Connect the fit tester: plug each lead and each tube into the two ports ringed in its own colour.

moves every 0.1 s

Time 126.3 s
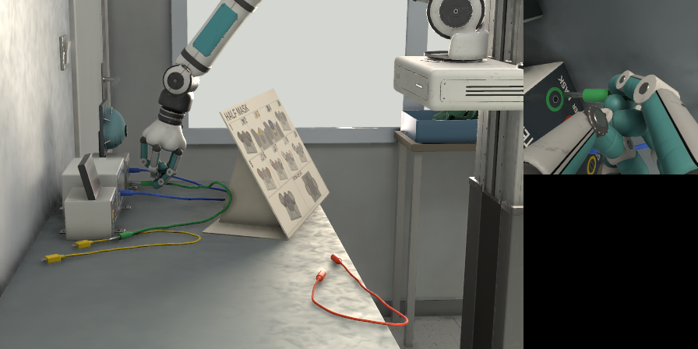C513 R438614751472596503542515410020t500531591i512494648m505512648r507495625l518503607e525480736

R497498500499495501500
R496499499499497501500
hold
hold
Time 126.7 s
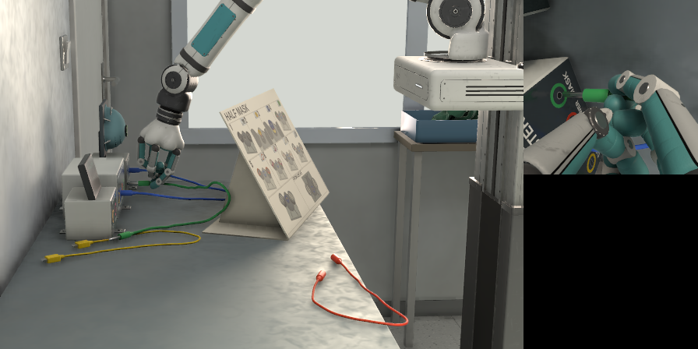C513 R437614751471596501545514412019t500531591i512494648m505512648r507495625l518503607e525481736

hold
R500499499
R500500498
R500500498
R499499500
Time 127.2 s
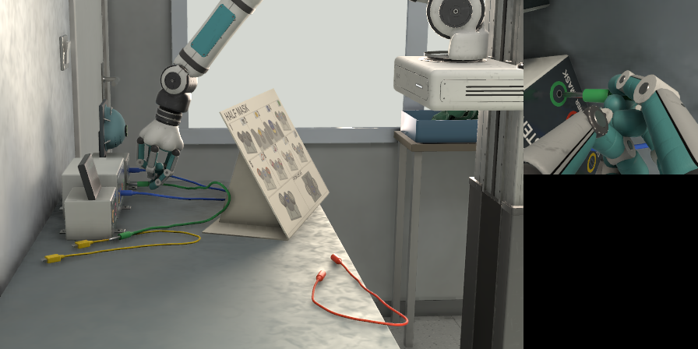C513 R436614750471596501545514412020t500531591i512494648m505512648r507495625l518503607e525481736

R497498500
R495499500
R494499500
R494499500
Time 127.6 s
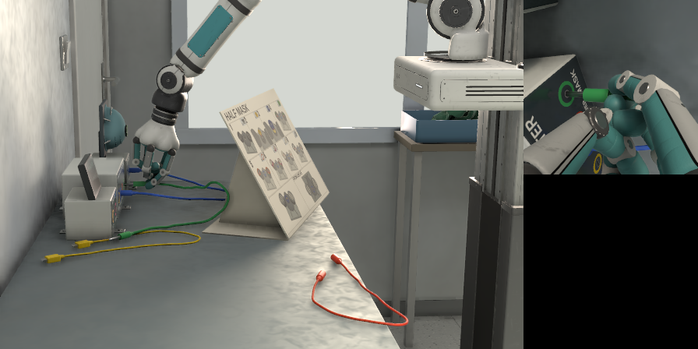C513 R434614750471596501545514412019t500531591i512494648m505512648r507495625l518503607e524483736

R497499500
hold
hold
R499498501500500502500
